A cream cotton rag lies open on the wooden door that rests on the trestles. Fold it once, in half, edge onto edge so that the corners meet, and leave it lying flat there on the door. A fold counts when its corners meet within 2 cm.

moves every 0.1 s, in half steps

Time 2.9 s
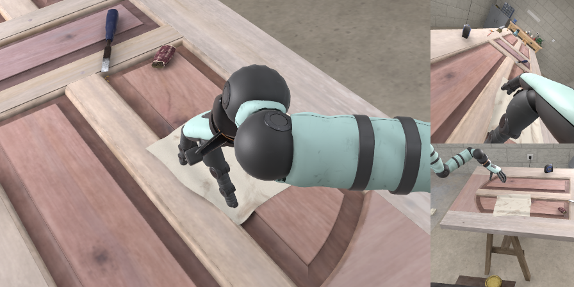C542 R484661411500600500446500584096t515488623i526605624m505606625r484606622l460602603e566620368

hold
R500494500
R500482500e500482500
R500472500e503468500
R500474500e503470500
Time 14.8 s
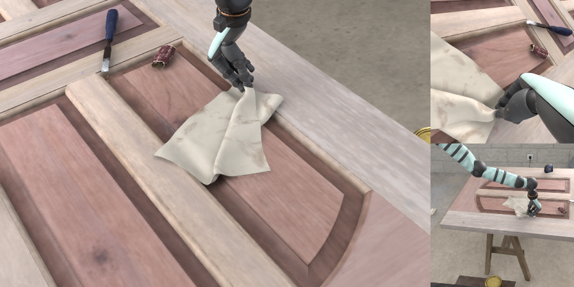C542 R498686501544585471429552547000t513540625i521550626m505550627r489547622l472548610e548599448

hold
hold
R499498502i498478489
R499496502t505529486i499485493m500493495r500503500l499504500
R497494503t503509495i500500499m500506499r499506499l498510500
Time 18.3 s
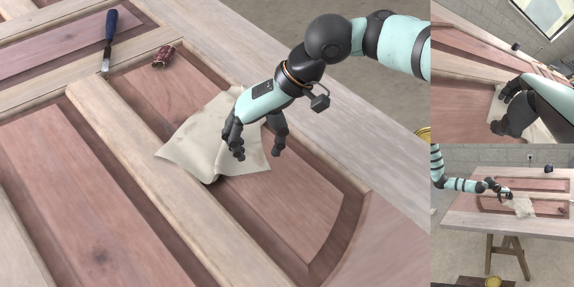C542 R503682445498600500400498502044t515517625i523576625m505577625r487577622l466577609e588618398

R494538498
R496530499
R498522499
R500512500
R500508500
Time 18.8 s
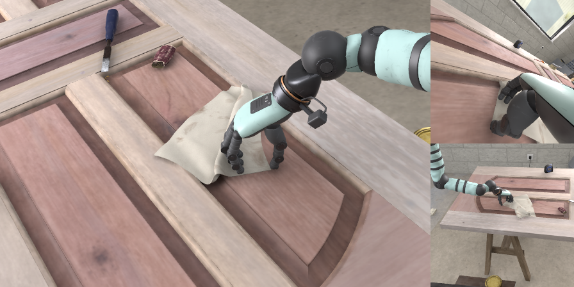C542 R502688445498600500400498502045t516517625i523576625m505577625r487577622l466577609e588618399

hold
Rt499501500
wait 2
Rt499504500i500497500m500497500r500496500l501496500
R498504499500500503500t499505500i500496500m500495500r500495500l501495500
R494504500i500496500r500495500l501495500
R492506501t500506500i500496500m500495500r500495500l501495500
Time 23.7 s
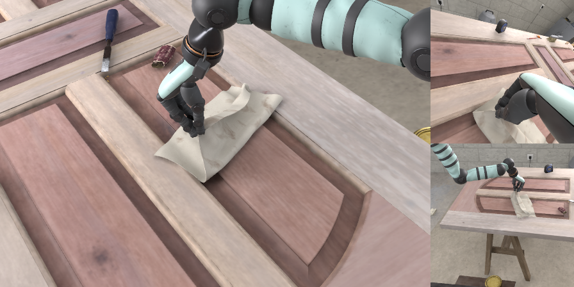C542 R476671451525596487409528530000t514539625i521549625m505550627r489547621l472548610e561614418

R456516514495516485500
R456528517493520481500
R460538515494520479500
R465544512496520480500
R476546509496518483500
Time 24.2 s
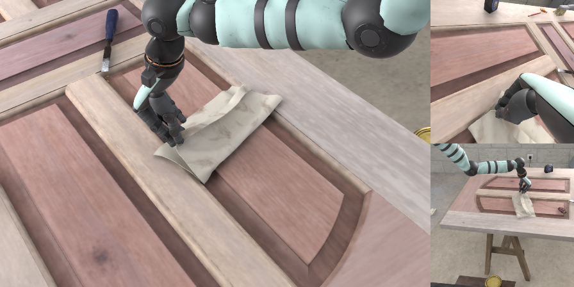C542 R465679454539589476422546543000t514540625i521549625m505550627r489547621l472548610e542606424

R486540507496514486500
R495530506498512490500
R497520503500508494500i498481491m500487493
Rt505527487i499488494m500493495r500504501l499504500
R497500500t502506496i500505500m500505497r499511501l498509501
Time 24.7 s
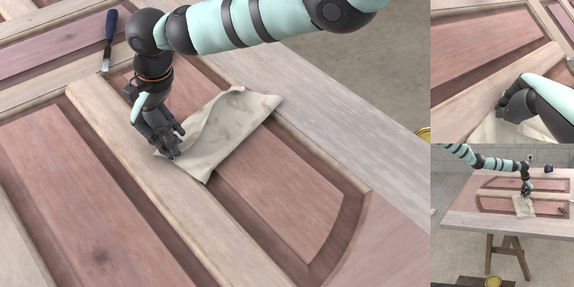C542 R464686455543585470430553548000t514540625i521549625m505550627r489547622l472548609e532599427

R496494502t501491499i501513500m500512499r499515501l497516500
R496492502500500500500t501488500i501515501m500512500r499510500
R496492505t501485501i501514499m500511500r499508499
R493494505t500493501i501506500m500505500r500505499l499504500
R491494508t500499500i500501499m500501499
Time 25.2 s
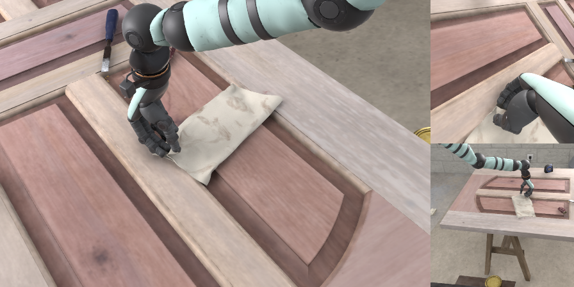C542 R462684456543585470430553548023t515528624i522566625m505565625r488563621l468564610e531598427

R489492509t500499500i500500501m500501500r500503500l499503500
R489478512t500496500i500504500m500504500r500505500l499505500
R492462515502500501500t500492500i501507500m500508500r499508500l498508500
R507460519506500508500t500490500i501510500m500510500r499511500l498510500
R524466521512500516500t500489500i501511500m500511500r499511500l498511500
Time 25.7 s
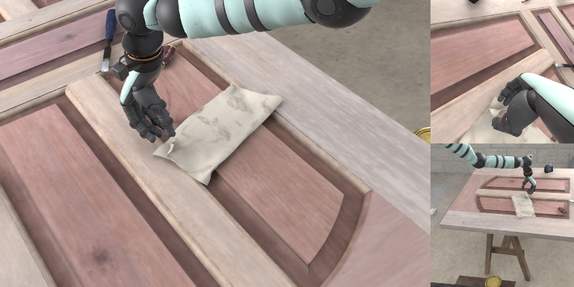C542 R460677460541587472429550549036t515522624i523572625m505572625r487572622l466573610e533599428

R541474523517500523500t500490500i501510500m500510500r499510500l498509500
R550478525519500527500t500493500l499506500
R556486527519500530500
R557490529520500528500
R560494529520500528500
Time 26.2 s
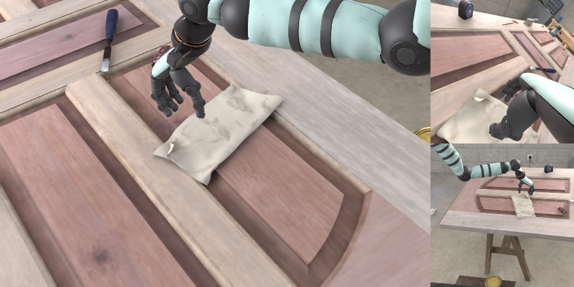C542 R473672467518598488420521556055t515512624i524582625m505582625r486582622l464583610e558613418

R559498527520500528500
R560502529520500528500
R557502529519500530500
R556504527519500530500
R557508526522500530500
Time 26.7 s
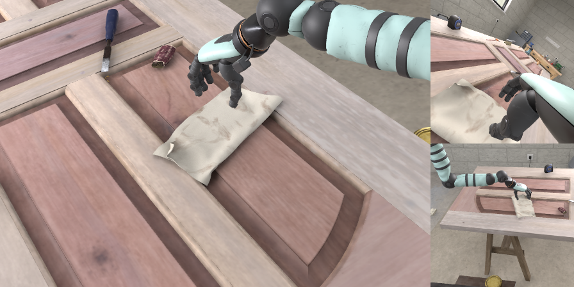C542 R487672476490599507418488556056t515512624i524582625m505582625r486582622l464583610e580618407

R557508526520500528500
R554510526519500527500
R547510525516500524500
R544512523514500520500
R540510524508500512500
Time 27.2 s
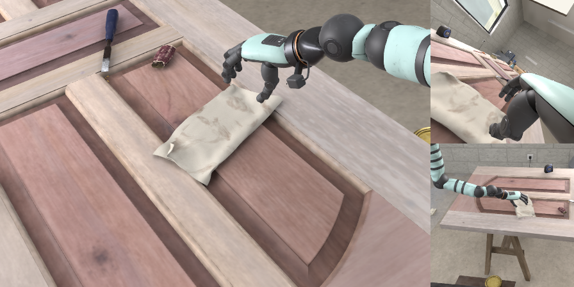C542 R500674483467592523425460552056t515512624i524582625m505582625r486582622l464583610e588618397

R537512522
R524508518
R509504508500502500500
hold
R500500497500500500500
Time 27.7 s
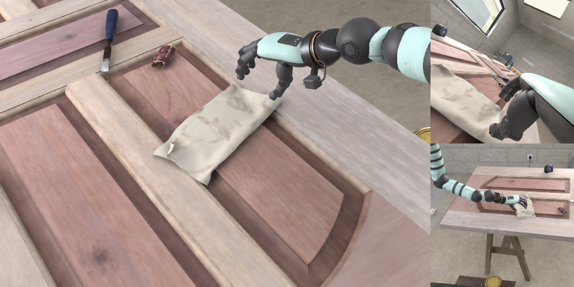C542 R506676487465591524426458552056t515512624i524582625m505582625r486582622l464583610e587618397

hold
hold
R490498494500498500500
R475494483500494500500
R454488471500488500500
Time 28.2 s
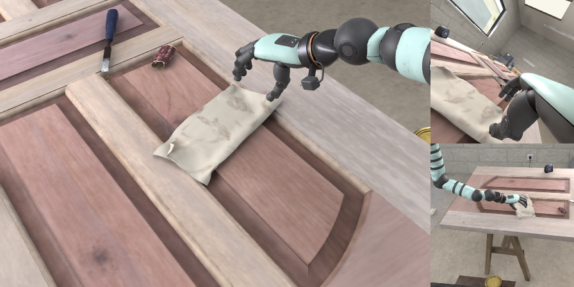C542 R503675485465591523425458550056t515512624i524582625m505582625r486582622l464583610e587618398

R441486459500484500500
R432488454500484500500
R430490449500484500500
R427494450500482500500
R427498450500482500500
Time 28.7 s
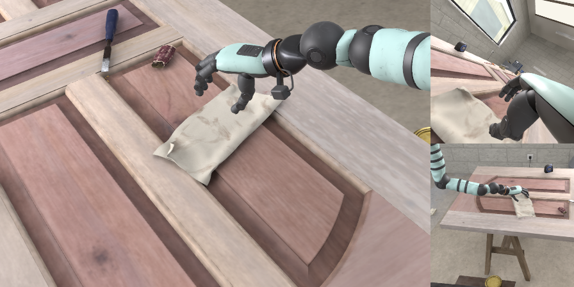C542 R485672472462591518417458538056t515512624i524582625m505582625r486582622l464583610e586619401

R429506451500482500500
R431516451500482500500
R441524459500486500500
R452530466499492502500
R467530477
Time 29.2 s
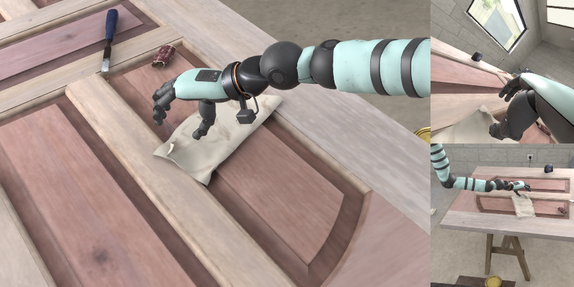C542 R468677460460591512413458526056t515512624i524582625m505582625r486582622l464583610e579618407

R481528486
R479522497
R471516506
R467506511
R471504509
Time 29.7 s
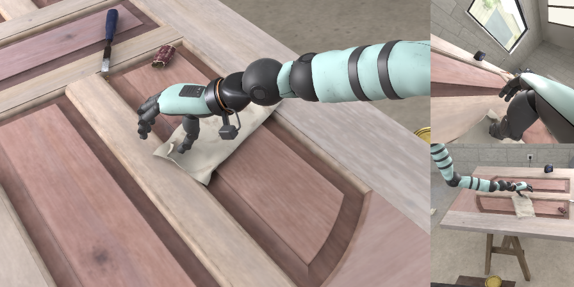C542 R460682459459591512413458526056t515512624i524582625m505582625r486582622l464583610e572617411

R472502508
R471500509
R474500509
R476502506
R482504505
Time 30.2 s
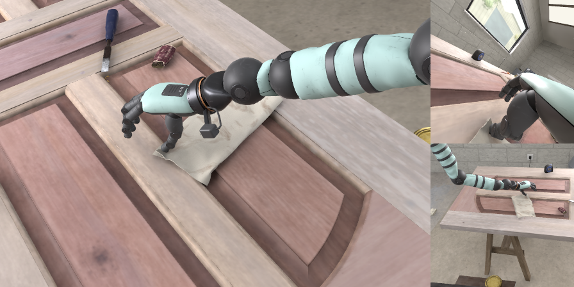C542 R453683461460591512413458526056t515512624i524582625m505582625r486582622l464583610e564616415

R486504504
R493504502
hold
hold
R501484498501500498500
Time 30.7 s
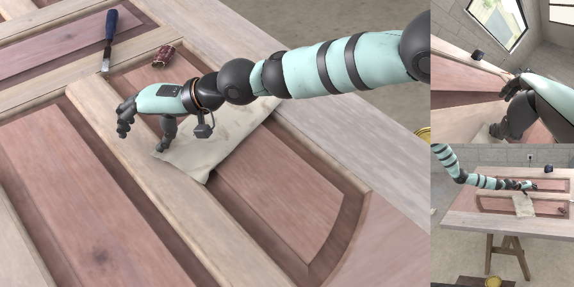C542 R451684462460591512413458526055t515512624i524582625m505582625r486582622l464583610e562615417

R504466498500502497500
R512444492498504496500
R523430486498504493500
R541430477498504493500
R555436471498504493500
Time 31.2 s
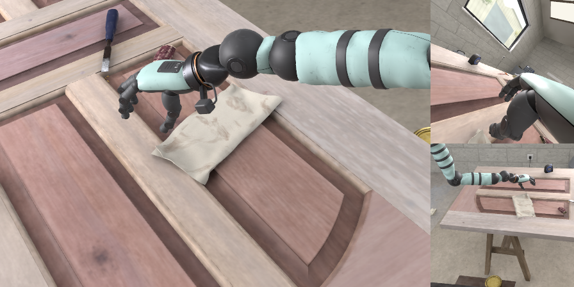C542 R456668459464593512412462529055t515512624i524582625m505582625r486582622l464583610e572617410

R567450463497504492500
R571462458497506492500
R577472458498506493500
R577480458498504493500
R571486461497504492500
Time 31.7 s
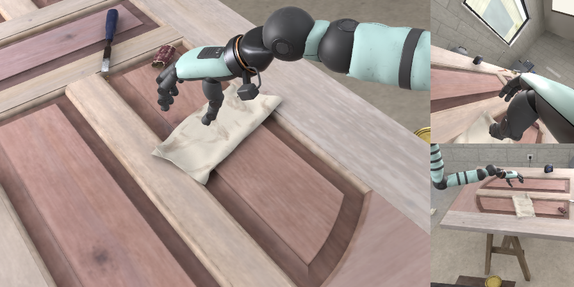C542 R477658448472595512411469534055t515512624i524582625m505582625r486582622l464583610e591618399

R563490465498504493500
R552496471498504496500
R540498479498502496500
R522498490
hold
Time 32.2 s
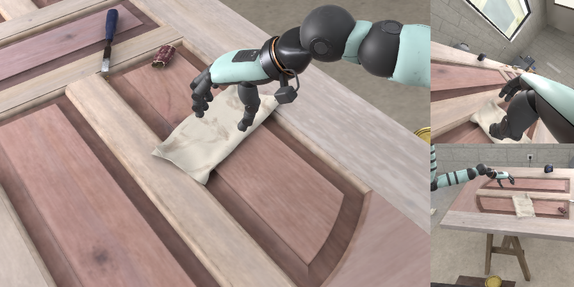C542 R490657441476597511411474537055t515512624i524582625m505582625r486582622l464583610e603616394

hold
hold
R486508507498506496500t500504500i500497500m500497500r500497500l500498500
R473516516495512493500t500508500i499493500m500493500r501493500l501495500
R456524526491518489500t500511500i499490500m500490500r501490500l502492500
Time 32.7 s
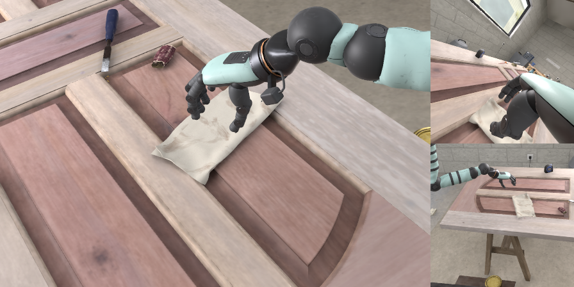C542 R486659443480598509413478543046t515516624i523578625m505578625r486578622l465579610e599617397

R451534532489522485500t500504500i500495500m500495500r500495500l502491500
R444538534489524485500t500503500i500495500m500495500r500495500l501497500
R448540532490524484500t500502500i500499500m500499500l501497500
R450542530490524484500t501513497i499493499m500496499
R451546529491524486500t500501500i500499500m500499500
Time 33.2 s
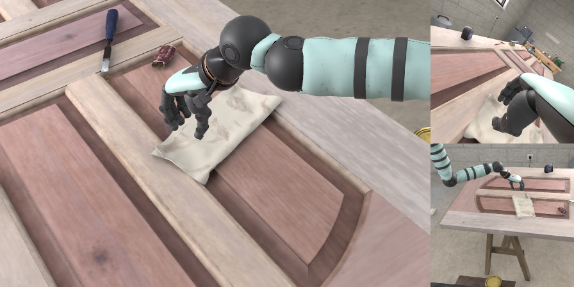C542 R472671452496600501423496564029t515527623i523570625m505571625r487571622l467572610e575618405

R458546524492520488500t501506499i500496500m500497500
R466544518494516489500t500495501i500502500m500500501
R473538513i500501500
R481532510m500501500
R490530505
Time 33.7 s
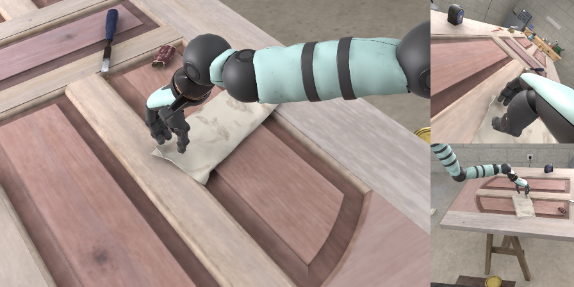C542 R465682456502600498429503571032t515523624i523570625m505571625r487571622l467572610e560615410

R490526502
R492522501
R492518501
R493512502
R497508500
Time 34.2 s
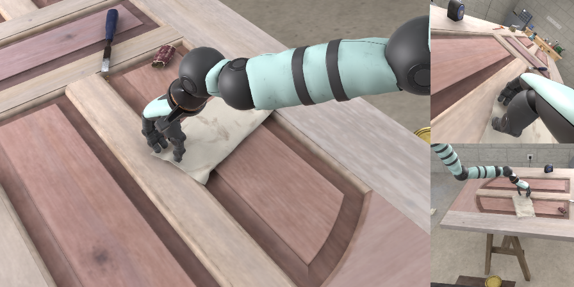C542 R462687456502600498429503571033t515523624i523570625m505571625r487571622l467572610e556614411

R498504499
hold
R500500500
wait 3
R500502500
R500506500i500501501
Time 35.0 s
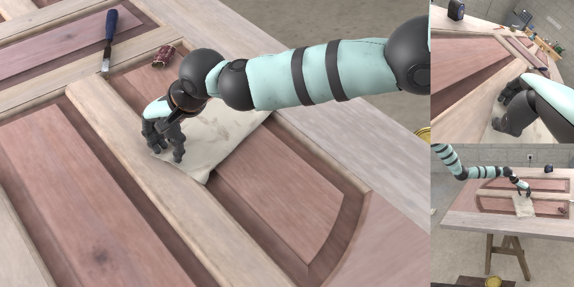C542 R462687456502600498429503570032t515523624i523570625m505571625r487571622l467572610e556614411

hold
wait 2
R501506498i500503500
R501508498
R503508497500500497500
R504506498i500504501m500502501
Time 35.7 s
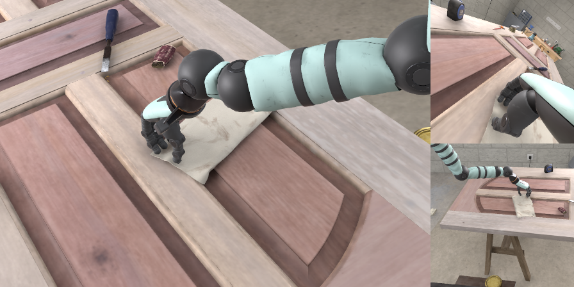C542 R462687456502600499429502571032t515523624i522569625m505570625r487571622l467572610e556614411

Ri500504501
Ri500504501
R503508500i500504501
Ri500505501
hold
Rm500502501
hold
R504508498i500501500m500501500r500498500l500498500
Rt500507499i500497500m500499500r501494500l501494500
R505506497t501515497i499493499m500496499
R507506495t502525493i499488497m500493498
R507508495t503527490i499484496m500491498r500497500l501497499
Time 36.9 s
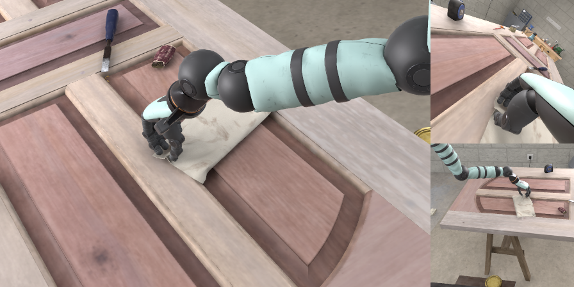C542 R462687456502600498429502571014t516536621i522563624m505567624r488566622l468566610e556614411

R505506497t502517494i499489497r500496500l501496499
R503504497t500503500i500496499r500495500l501496500
Rt500497502i500497500m500499501r500495500l501496500
Rt499494503i500499500r500496500l501496500
Rt499492503i500500501m500500501r500497500
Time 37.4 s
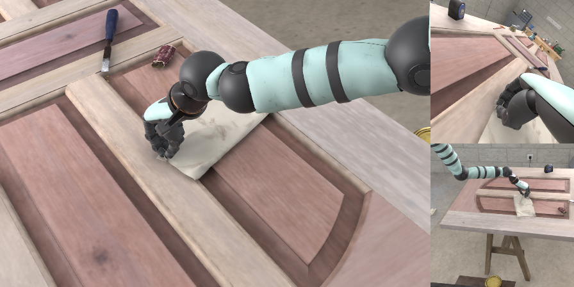C542 R463688455502600498429503571001t516544620i521558623m505560624r488559622l469561609e556614410

Rt499493503r500498500l501497500
Rt500494502m500501501r500498500
R504506498t500495502i500502501
hold
Rt500497501
Rt500497501r500499500
Ri500503501m500501501
R503506500t500495501i500505501m500503501r500503500l499503500
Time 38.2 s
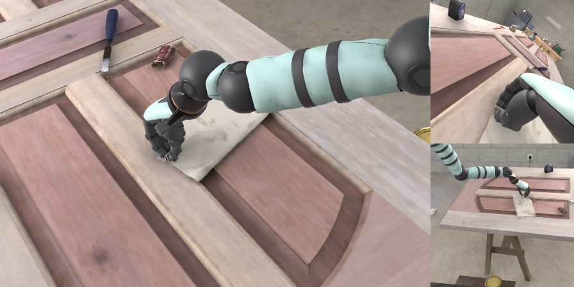C542 R463688455502600498429503571009t515535623i521558624m505560624r488556622l470558609e556614410

R502506501t500490501i501510502m500508501r499509500l498508501
R500506503t500487501i501513502m500511501r499510500l497512500
R499506504t500488501i501513502m500511501r499509500l498509500
R499506504t499491501i501512501m500509501r499509500l498507500
R497506503t499494500i501511501m500507501l499504500
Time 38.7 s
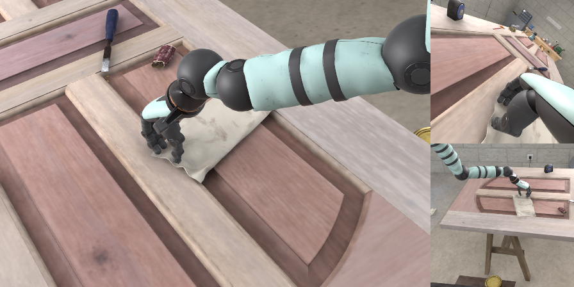C542 R462687456502600498429503571033t515521625i522568625m505571625r487570622l467571610e555614411

R499506502i501510501
R499504504t500497500i501509501m500504501
R499504504t500501500l500501500
R497504503t500502500r500499500
R497504503t501509499i500497500m500499500r500496500l501497500
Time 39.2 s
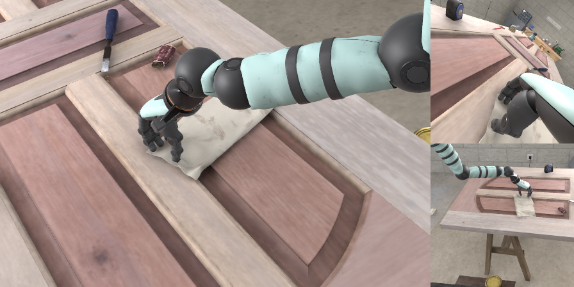C542 R461687457502600498429503571039t515520624i523575625m505574625r487572622l467573610e554613411

R497504503t501515497i499492499m500496499
Rt502520495i499489498m500495499
Rt501513497m500496499r500497500l501497500
Rt500503500i500497500m500497500r500497500l501497500
Rt499495502r500496500l501496500
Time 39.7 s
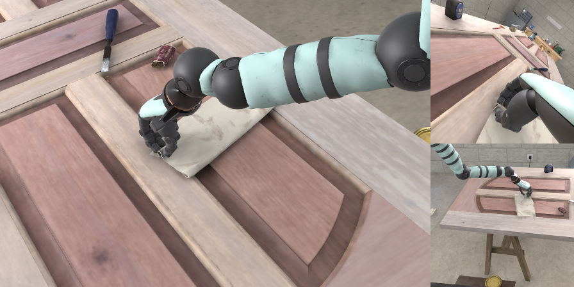C542 R461687457502600498429503571013t516538621i522564624m505568624r488566622l468567610e554613412

Rt499493502m500499501r500497500l501497500
Ri500501501m500499501r500497500l501497500
Rt500497501i500502501
Rt500497501
Rr500499500l500499500
R503502500497500497500t500497501i500503501m500501500r500501500l500501500
R503502500494500495500t500494501i501506501m500504500r499506500l499506500
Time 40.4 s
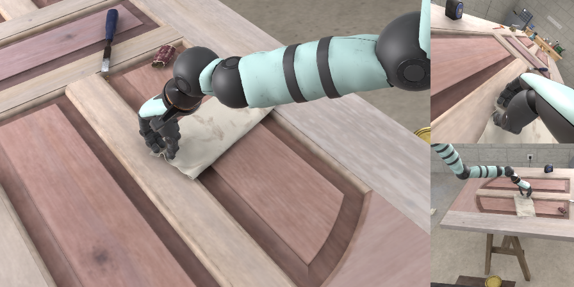C542 R461687457503600497429504570021t515530623i522565625m505567625r488563622l468564610e553613412

R501502498492500493500t500490501i501509501m500507501r499510500l498509500
R503500497492500493500t500490501i501510501m500507501r499510500l498509500
R504500498494500495500i501511501m500507501r499508500l498507500
Ri501509500m500506500
R503502497i501508500m500505500
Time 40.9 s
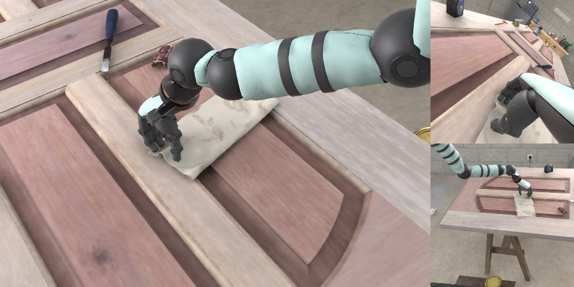C542 R461687457507599493429510570040t515519625i523574625m505575625r487575622l466575610e552612413

R504502495
Ri500505501
R503500497
Ri500502501m500500501
Rm500499500
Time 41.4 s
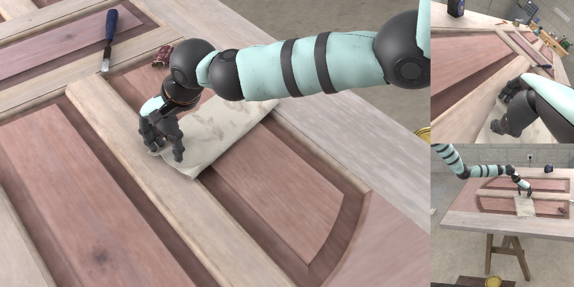C542 R462686456507599492429510570045t515518625i523579626m505578625r487576622l466576610e553613413

Rm500498500
Ri500499500m500498500
Rt500499500l500501500
R501492498t500496500i500503500m500503500r500504500l499505500
R503478500503496503500t500492500i501507500m500507500r499507500l499507500
R505454497505492507500t500490500i501509500m500510500r499510500l499507500
R512432492506490508500t500489500i501509500m500510500r499510500l499507500
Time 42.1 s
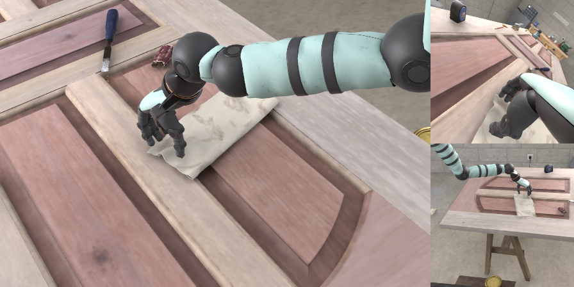C542 R463681456505600494427508568057t515512625i524584626m505582625r486582622l465582610e556614411

R523420486509488511500i500505500m500507500
R537418479509486514500
R556430469508484512500l499503499
R570442460511484512500
R575460457511486512500
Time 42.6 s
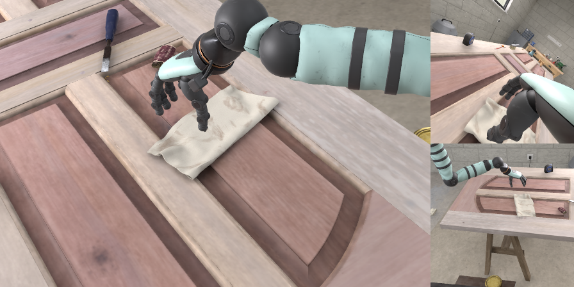C542 R474661449494600504419493558070t515504625i524589626m505589625r485589622l463589609e577618405

R574476458509486511500
R564486466506488508500
R551492472505492507500
R529496482503496505500
R512500492
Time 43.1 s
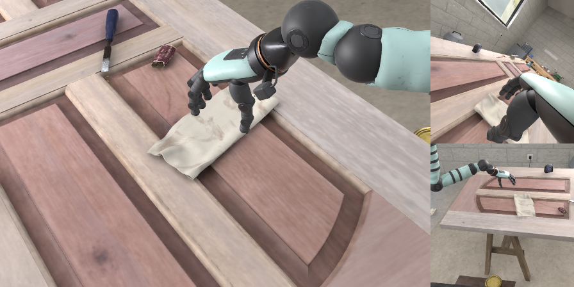C542 R489657441485599509415483550070t515504625i524589626m505589625r485589622l463590609e598618399

hold
hold
hold
hold
hold
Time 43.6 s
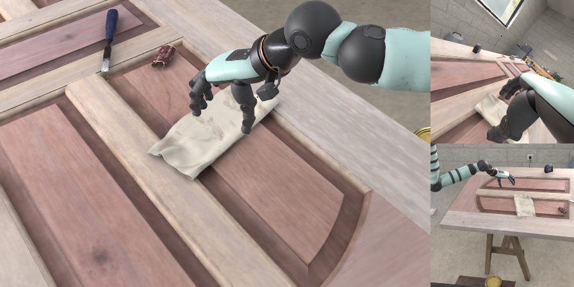C542 R489657441485599509415483550070t515504625i524589626m505589625r485589622l463590609e599617399

hold
hold
hold
hold
hold
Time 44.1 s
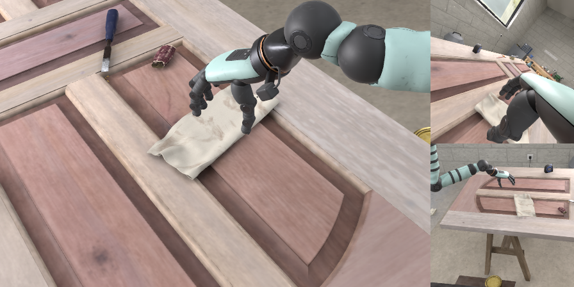C542 R489657441485599509415483550070t515504625i524589626m505589625r485589622l463590609e599617399

done
